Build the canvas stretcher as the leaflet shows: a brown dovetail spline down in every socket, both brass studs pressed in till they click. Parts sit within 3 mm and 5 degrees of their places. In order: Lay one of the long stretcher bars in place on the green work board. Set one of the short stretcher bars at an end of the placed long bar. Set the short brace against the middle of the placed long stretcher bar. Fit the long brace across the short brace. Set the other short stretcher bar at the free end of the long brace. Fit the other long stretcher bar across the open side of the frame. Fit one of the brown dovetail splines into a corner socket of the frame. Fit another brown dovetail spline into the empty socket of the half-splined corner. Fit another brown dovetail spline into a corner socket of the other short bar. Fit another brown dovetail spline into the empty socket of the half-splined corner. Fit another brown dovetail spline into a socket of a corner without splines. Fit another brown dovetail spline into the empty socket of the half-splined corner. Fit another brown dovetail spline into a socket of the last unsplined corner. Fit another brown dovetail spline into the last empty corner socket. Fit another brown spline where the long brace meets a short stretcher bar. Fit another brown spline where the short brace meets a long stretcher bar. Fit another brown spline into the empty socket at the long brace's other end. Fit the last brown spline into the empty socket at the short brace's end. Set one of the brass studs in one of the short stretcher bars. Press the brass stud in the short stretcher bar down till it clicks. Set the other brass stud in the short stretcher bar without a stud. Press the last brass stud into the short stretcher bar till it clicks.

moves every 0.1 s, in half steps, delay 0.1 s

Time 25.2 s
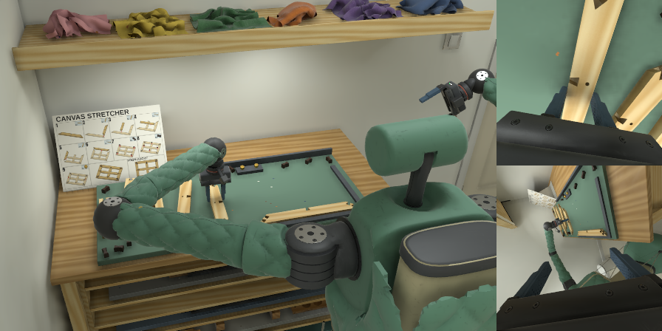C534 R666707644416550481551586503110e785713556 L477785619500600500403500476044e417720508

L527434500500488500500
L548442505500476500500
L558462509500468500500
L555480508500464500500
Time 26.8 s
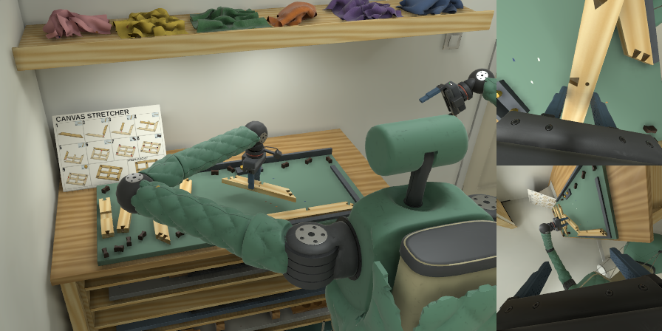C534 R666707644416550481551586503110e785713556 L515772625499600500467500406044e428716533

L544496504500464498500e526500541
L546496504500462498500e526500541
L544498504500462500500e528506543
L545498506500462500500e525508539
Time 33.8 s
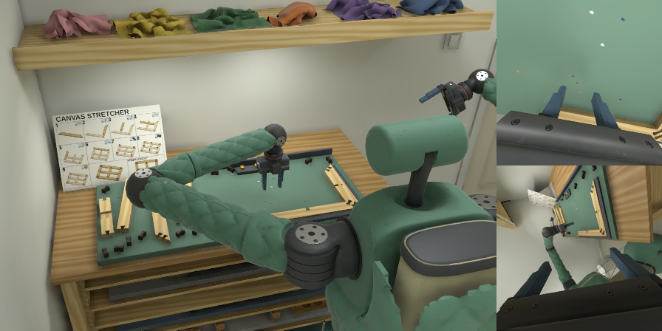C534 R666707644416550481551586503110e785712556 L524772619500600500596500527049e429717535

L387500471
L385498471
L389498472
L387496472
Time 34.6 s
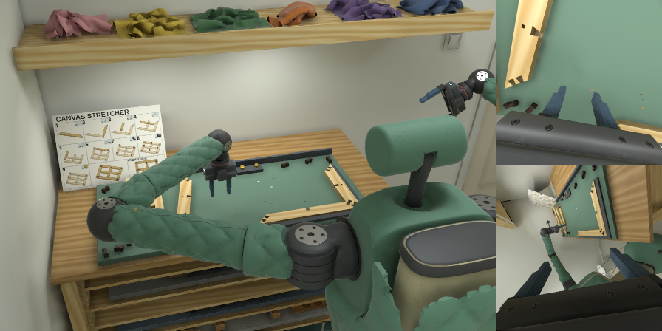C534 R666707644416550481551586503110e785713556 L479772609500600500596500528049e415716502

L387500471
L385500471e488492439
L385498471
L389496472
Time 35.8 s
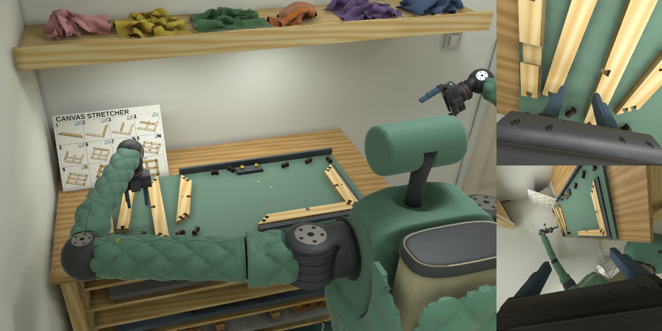C534 R666707644416550481551586503110e785712556 L407772591500600500596500529049e410714465

L391500472
L404504475
L430512481
L456514487
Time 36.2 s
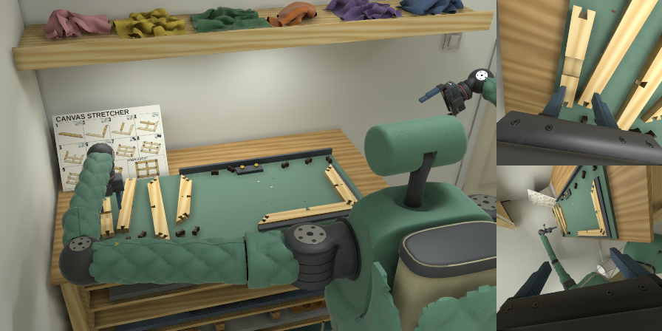C534 R666707644416551481551586503110e785712556 L386774586501600500595499530049e410715462

hold
hold
hold
hold
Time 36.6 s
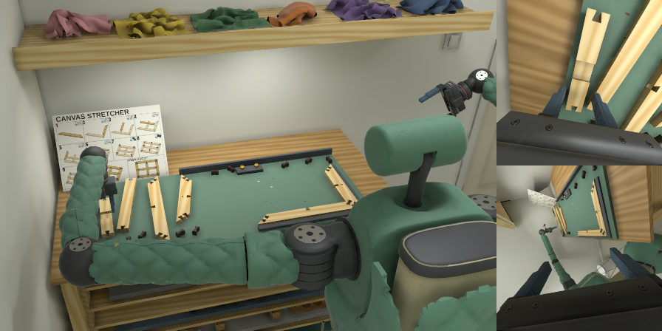C534 R666707644416550481551586503110e785712556 L382775585500600500595500530049e410715462

hold
L504496501
hold
hold
hold
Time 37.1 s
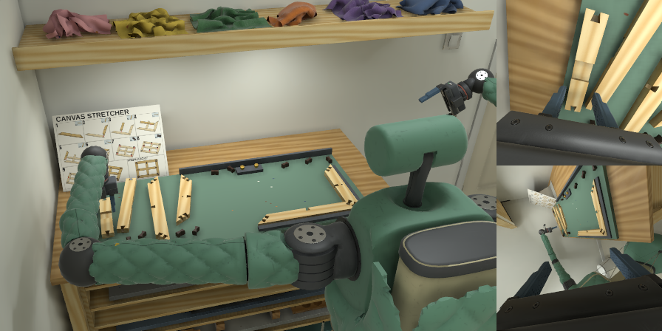C534 R666707644416550481551586503110e785712556 L382775586500600500595500530049e410715462

L502510498
L502526498
L502540498e499502515
L500542498
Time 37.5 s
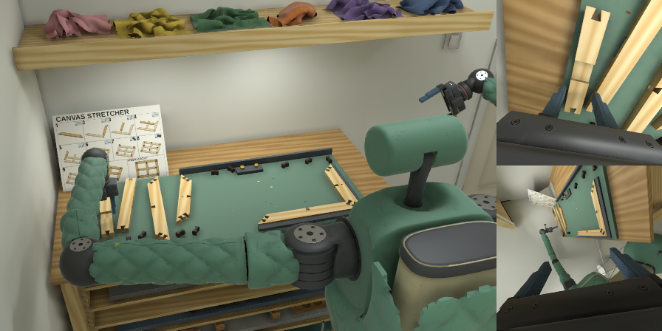C534 R666707644416550481551586503110e785712556 L382778586500600500595500530049e410716462

L500536500
L502530500
L503514497
L502502498
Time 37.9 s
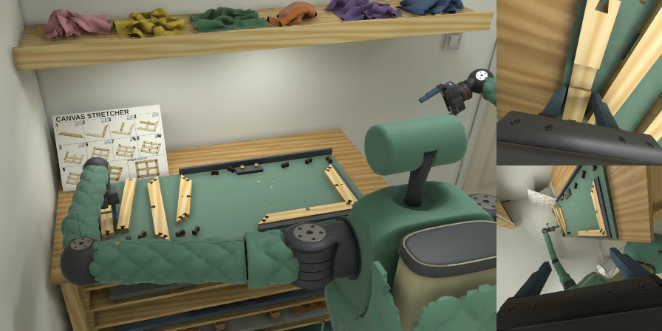C534 R666707644416551481551586503110e785712556 L382787586500600500595500530049e410716463

hold
L502496500500500500479
hold
hold
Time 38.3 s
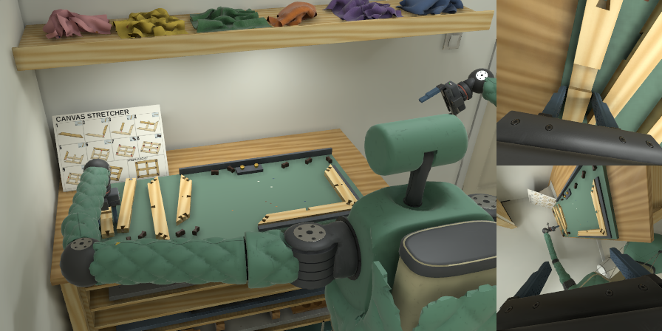C534 R666707644416550481551586503110e785712556 L382788586500600500595500530039e410717463

hold
L502492498
L502466498
L506440501
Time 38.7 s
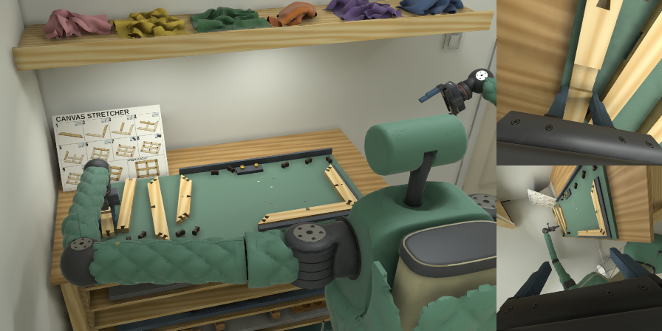C534 R666707644416550481551586503110e785712556 L382787585500600500595500530039e410717463

L536432506
L571440513
L597460519500502500500
L608480523
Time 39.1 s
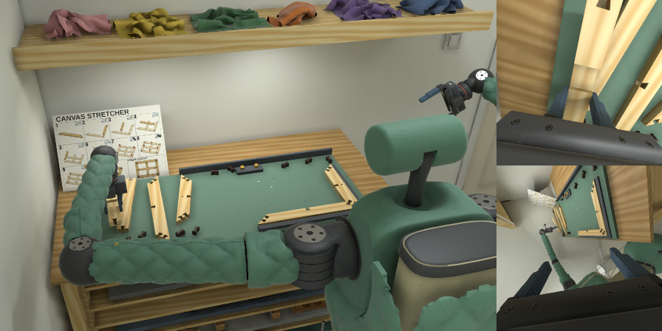C534 R666707644416550481551586503110e785712556 L392775588500600500595500530039e410715462

L613492526e499498531
L610496524e499498533
L612496524e500502537
L612498524e500502547
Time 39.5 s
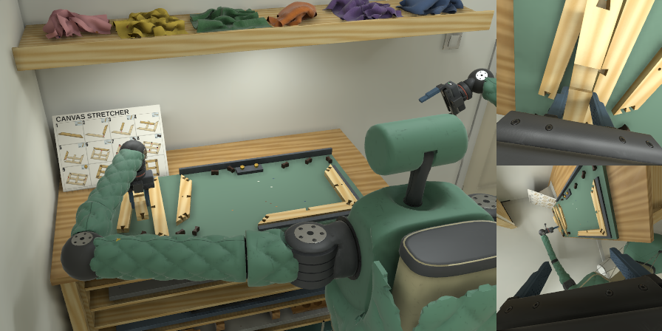C534 R666707644416550481551586503110e785712556 L415774593500600500596500529039e410714466

L612496524
L612496524500502500500
L612498522
L612498522
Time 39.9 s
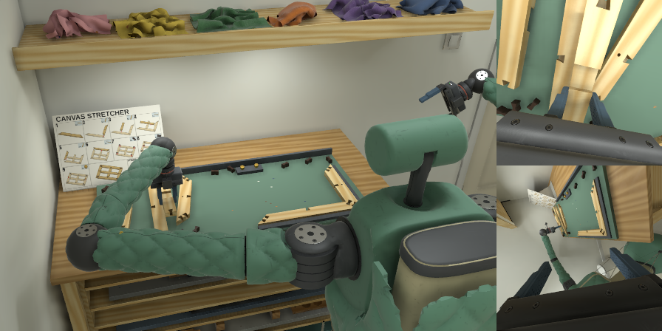C534 R666707644416550481551586503110e785712556 L439773598499600500596501528039e410715474

L610496522e507502566
L610496524e508500570
Re496502509 L610496524e514504579
L614498523e514508579
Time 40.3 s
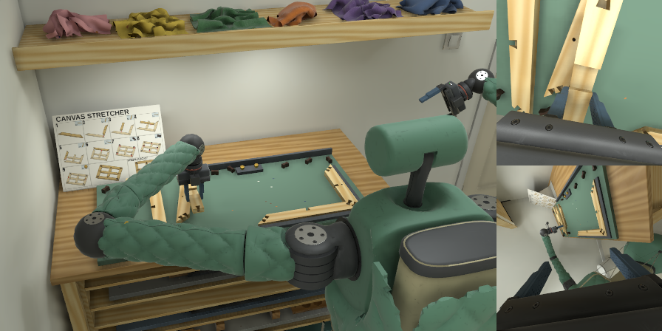C534 R666707644416550481551586503110e785713556 L462774603500600500596501528039e411715486

L610496522e519506584
L607502521502502500500e521506583
L608498523
L608496523
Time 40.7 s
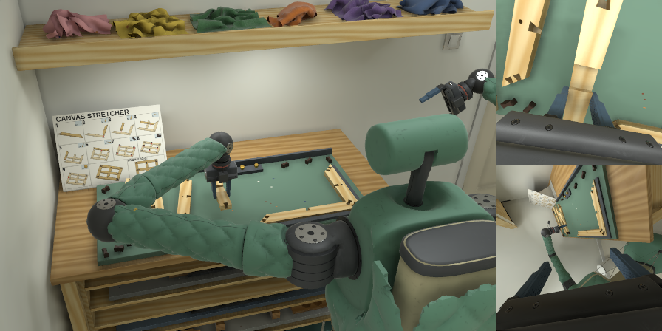C534 R666707644416550481551586503110e785712556 L486774609499600500596501528039e415716502

L610496522
L612498522500502498500e538504596
L612498522
L610496522
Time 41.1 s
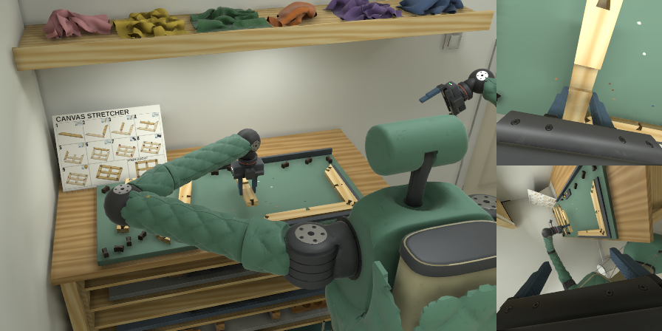C534 R666707644416550481551586503110e785713556 L512774615500600500596500527039e423717525

L610496524
L608498523e556506594
L610498522e563506594
L607500521e568506593
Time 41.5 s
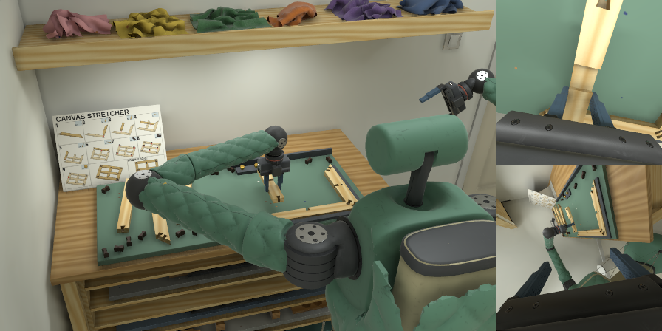C534 R666707644416550481551586503110e785713556 L533774619500600500596500527039e432718539

Re496502509 L603510522e569514587
L593520520e569518579
L564528512
L530536504
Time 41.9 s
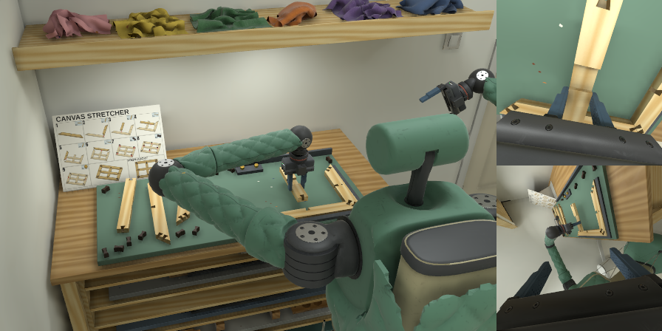C534 R666707644416550481551586503110e785712556 L554777624500600499596501527039e445719557

L510522500
hold
hold
hold
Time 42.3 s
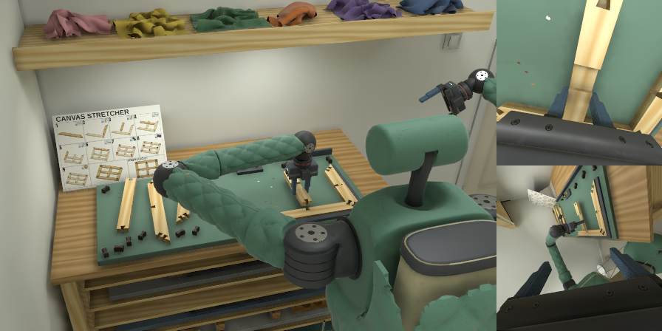C534 R666707644416550481551586503110e785712556 L556781625500600500596500527039e448723559

hold
hold
L495498497
hold
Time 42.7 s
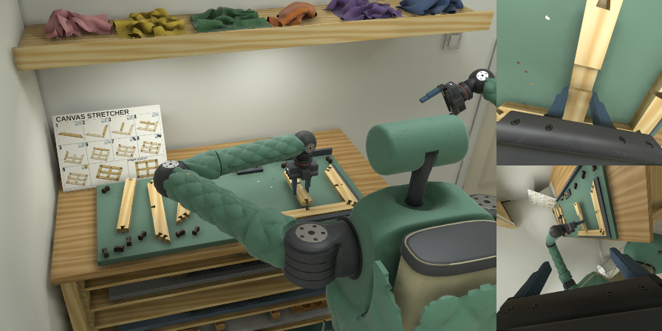C534 R666707644416550481551586503110e785713556 L557781625500600500596500527039e448723560

L495498497
hold
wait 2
L500500498500502500500
L499504496
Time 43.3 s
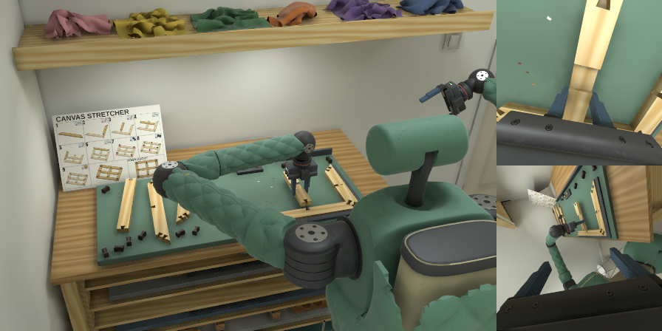C534 R666707644416550481551586503110e785713556 L556782624500600500596500527039e448723559

L499512496500502500500
L500518498
L500520498
L499516496
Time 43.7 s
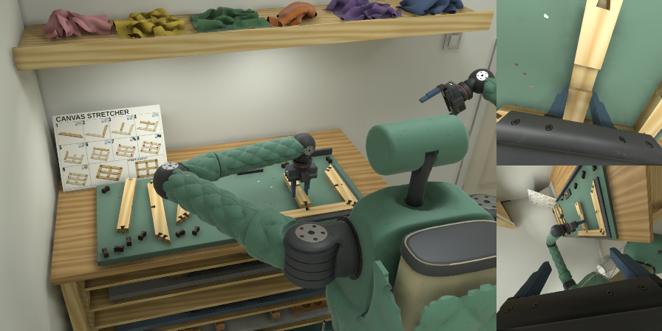C534 R666707644416550481551586503110e785713556 L556785624500600499597500525039e448725559

L499510494
L499506494
L501502496
L501498496
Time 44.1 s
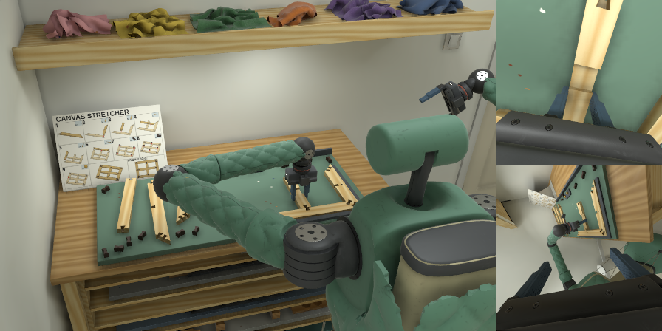C534 R666707644416550481551586503110e785712556 L556788624500600500597500525039e448726559

hold
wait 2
L497498497500500500510
L497498497500500500509
L500498498
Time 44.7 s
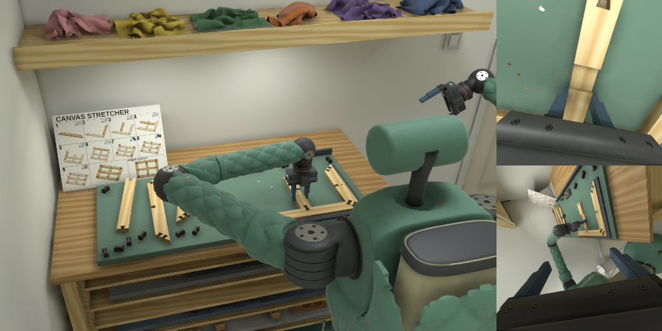C534 R666707644416550481551586503110e785713556 L556788623500600500597500525039e448726559

hold
L500498498
hold
L499482496
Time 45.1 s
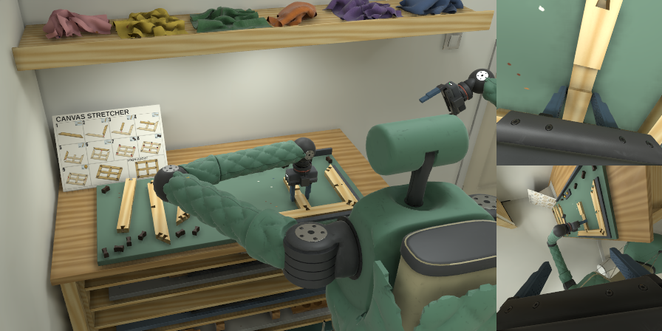C534 R666707644416550481551586503110e785713556 L556788624500600500597500525048e448726559

L500456498e504476507
L485436495500500500506
L457430491
L429444485500502500500
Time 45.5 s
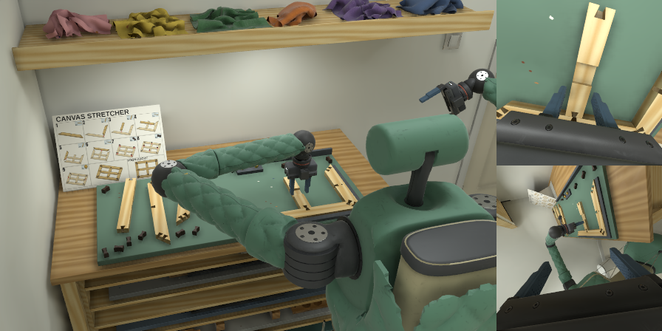C534 R666707644416550481551586503110e785712556 L552777623500600500597500525049e445720556

L408464484
L395486481500502500500e445490430
L389494480500504500500
L391496482
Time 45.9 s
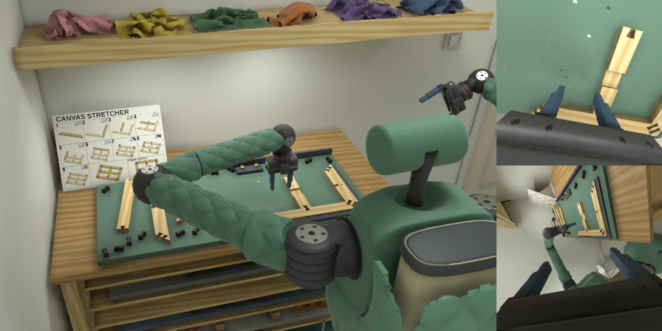C534 R666707644416550481551586503110e785712556 L534772620500600500597500524054e435717545

L393498481500504500500
L395498481
L391498480500502502500e463498426
L391498480500502502500e467496429
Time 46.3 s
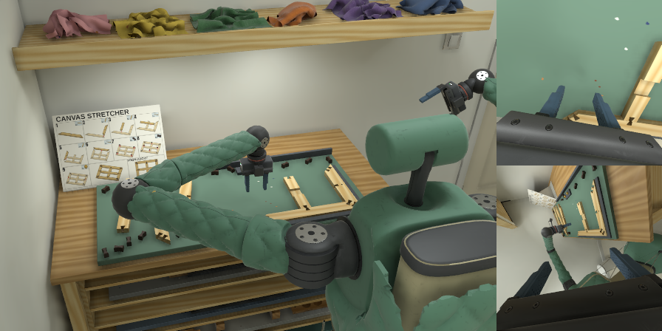C534 R666707644416550481551586503110e785712556 L512772616500600500598500521054e425718527

L389498480500504500500e469492429
L389500480
L391496482500502500500
L389496480500504500500
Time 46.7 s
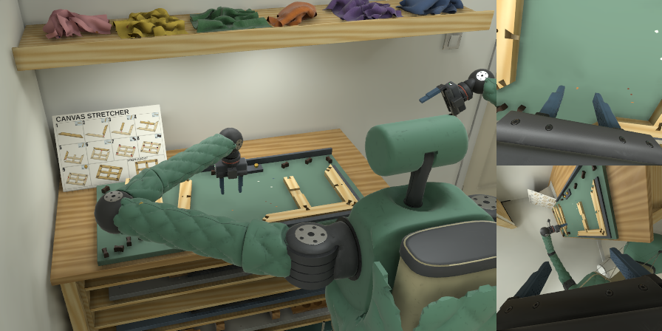C534 R666707644416550481551586503110e785713556 L489772613500600500598500519054e417716510

L391498480
L391498480500502502500e485496442
L389498480500502502500e488494447
L393498479500504500500e492498455
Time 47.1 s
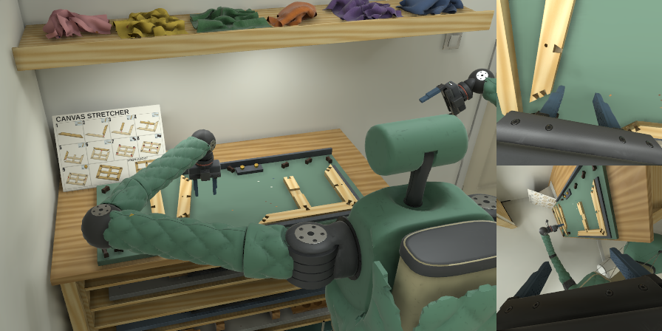C534 R666707644416550481551586503110e785712556 L466772609500600500599500517054e413716495

L391500480500504500500e492500457
L393498481
L389498480500502502500
L391496480500504502500
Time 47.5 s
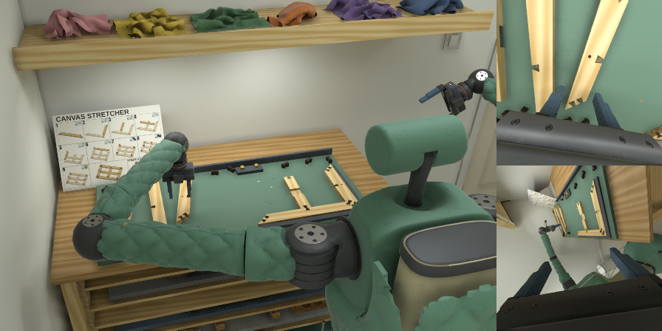C534 R666707644416550481551586503110e785712556 L443772605500600500599500515054e411715483

L393498481500504500500
L393496481
L393498481500502500500e498496484
L393498479500502502500e499494486
